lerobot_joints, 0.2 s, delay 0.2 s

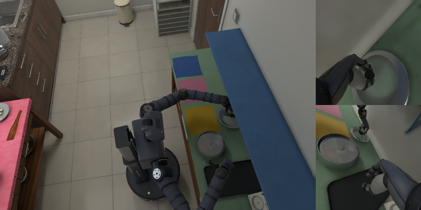R joints 127 74 -111 120 99 -61 12, 470 -259 932, 0 0 -100, 82 57 0, 13, tips 15 27 125, 15 66 126, 7 43 74, -10 40 66, -22 39 59. L joints 78 23 -68 62 62 -64 16, 732 127 816, 0 0 -100, -94 34 0, 17, tips 15 -27 124, 24 -59 126, 7 -58 125, -10 -40 58, -21 -40 53. Torso joints 519. Base. Camera 52 -527 2378, 7 50 -86, 97 -23 -6
{"right_j1.pos": 127.2, "right_j2.pos": 73.7, "right_j3.pos": -111.5, "right_j4.pos": 119.9, "right_j5.pos": 98.7, "right_j6.pos": -60.9, "right_j7.pos": 11.7, "right_grip.pos": 14, "right_thumb_x.pos": 15.0, "right_thumb_y.pos": 26.9, "right_thumb_z.pos": 124.8, "right_index_x.pos": 15.4, "right_index_y.pos": 66.3, "right_index_z.pos": 125.8, "right_middle_x.pos": 6.7, "right_middle_y.pos": 43.4, "right_middle_z.pos": 73.9, "right_ring_x.pos": -9.7, "right_ring_y.pos": 40.0, "right_ring_z.pos": 66.0, "right_little_x.pos": -21.7, "right_little_y.pos": 38.9, "right_little_z.pos": 59.0, "left_j1.pos": 78.3, "left_j2.pos": 23.0, "left_j3.pos": -67.9, "left_j4.pos": 61.6, "left_j5.pos": 62.1, "left_j6.pos": -64.1, "left_j7.pos": 16.3, "left_grip.pos": 17, "left_thumb_x.pos": 14.9, "left_thumb_y.pos": -26.9, "left_thumb_z.pos": 124.2, "left_index_x.pos": 24.3, "left_index_y.pos": -59.4, "left_index_z.pos": 125.6, "left_middle_x.pos": 6.7, "left_middle_y.pos": -57.6, "left_middle_z.pos": 125.0, "left_ring_x.pos": -9.5, "left_ring_y.pos": -39.9, "left_ring_z.pos": 58.3, "left_little_x.pos": -21.1, "left_little_y.pos": -39.7, "left_little_z.pos": 52.6, "t1.pos": 519.2, "forward.pos": 0.0, "left.pos": 0.0, "turn_left.pos": 0.0}

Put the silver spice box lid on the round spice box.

{"right_j1.pos": 127.2, "right_j2.pos": 73.7, "right_j3.pos": -111.5, "right_j4.pos": 120.0, "right_j5.pos": 98.7, "right_j6.pos": -60.9, "right_j7.pos": 11.7, "right_grip.pos": 13, "right_thumb_x.pos": 14.8, "right_thumb_y.pos": 26.9, "right_thumb_z.pos": 124.8, "right_index_x.pos": 15.4, "right_index_y.pos": 66.2, "right_index_z.pos": 125.8, "right_middle_x.pos": 6.6, "right_middle_y.pos": 43.4, "right_middle_z.pos": 74.1, "right_ring_x.pos": -9.8, "right_ring_y.pos": 39.9, "right_ring_z.pos": 66.2, "right_little_x.pos": -21.2, "right_little_y.pos": 39.0, "right_little_z.pos": 59.0, "left_j1.pos": 81.9, "left_j2.pos": 22.5, "left_j3.pos": -66.3, "left_j4.pos": 61.3, "left_j5.pos": 63.5, "left_j6.pos": -68.3, "left_j7.pos": 15.6, "left_grip.pos": 2, "left_thumb_x.pos": 17.4, "left_thumb_y.pos": -54.9, "left_thumb_z.pos": 114.4, "left_index_x.pos": 21.1, "left_index_y.pos": -43.9, "left_index_z.pos": 119.6, "left_middle_x.pos": 5.7, "left_middle_y.pos": -45.7, "left_middle_z.pos": 118.8, "left_ring_x.pos": -10.5, "left_ring_y.pos": -41.6, "left_ring_z.pos": 56.6, "left_little_x.pos": -21.1, "left_little_y.pos": -40.7, "left_little_z.pos": 51.7, "t1.pos": 519.3, "forward.pos": 0.0, "left.pos": 0.0, "turn_left.pos": 0.0}
